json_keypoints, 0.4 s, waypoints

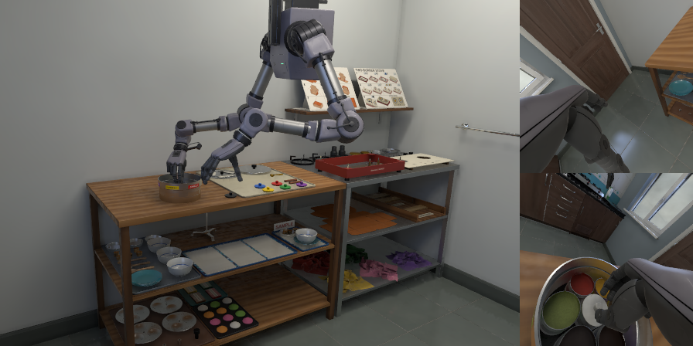R 473 -209 82, 1 8 -100, 34 94 8, 24, tips 15 27 124, 22 66 125, 5 65 125, -11 40 62, -27 39 55. L 353 346 232, 0 0 -100, -100 0 0, 96, tips 15 12 123, 26 -105 124, 5 -106 125, -16 -106 122, -40 -102 103. Base. Camera 538 1697 593, -22 -95 -24, -98 22 3
{"right": {"points": [471.4, -219.0, 201.4, 465.3, -229.8, 80.0, 480.0, -188.8, 83.5], "thumb": [15.2, 27.1, 124.0], "index": [22.2, 66.3, 125.3], "middle": [5.0, 65.5, 125.1], "ring": [-11.4, 40.3, 62.2], "little": [-27.4, 39.0, 54.7]}, "left": {"points": [353.5, 345.9, 351.7, 295.5, 345.8, 231.7, 411.5, 345.9, 231.7], "thumb": [15.0, 12.0, 123.1], "index": [25.9, -105.4, 124.4], "middle": [5.0, -106.2, 125.3], "ring": [-16.1, -106.3, 121.7], "little": [-39.7, -102.0, 103.2]}, "base": [0.0, 0.0, 0.000]}

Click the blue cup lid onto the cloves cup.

{"right": {"points": [416.5, -233.4, 244.9, 411.1, -246.6, 123.5, 420.6, -201.8, 126.9], "thumb": [15.2, 26.2, 124.0], "index": [22.2, 67.9, 125.2], "middle": [5.0, 67.3, 125.1], "ring": [-11.4, 40.0, 66.0], "little": [-27.4, 37.9, 58.8]}, "left": {"points": [353.4, 345.7, 351.6, 295.4, 345.8, 231.6, 411.4, 345.8, 231.6]}, "base": [0.2, 0.0, 0.000]}
